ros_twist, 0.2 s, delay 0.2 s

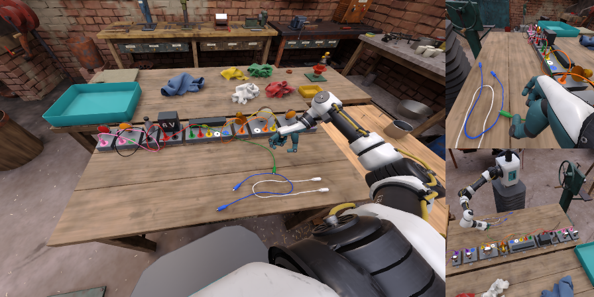R 357 -434 895, -42 34 -85, 63 78 0, 27, tips 16 18 107, 16 77 107, 6 44 74, -10 41 66, -22 39 59. Base. Camera 103 -45 1390, 57 -26 -78, -39 -92 2

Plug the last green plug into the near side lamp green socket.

twist: {linear: {x: -0.002, y: -0.003, z: -0.001}, angular: {x: 0.00, y: 0.00, z: 0.00}}
gripper: {position: 0.027}
thumb: {thumb_x: 0.000, thumb_y: 0.000, thumb_z: 0.000}
index: {index_x: 0.000, index_y: 0.000, index_z: 0.000}
middle: {middle_x: 0.000, middle_y: 0.000, middle_z: 0.000}
ring: {ring_x: 0.000, ring_y: 0.000, ring_z: 0.000}
little: {little_x: 0.000, little_y: 0.000, little_z: 0.000}
cmd_vel: {linear: {x: -0.002, y: 0.003}, angular: {z: 0.00}}
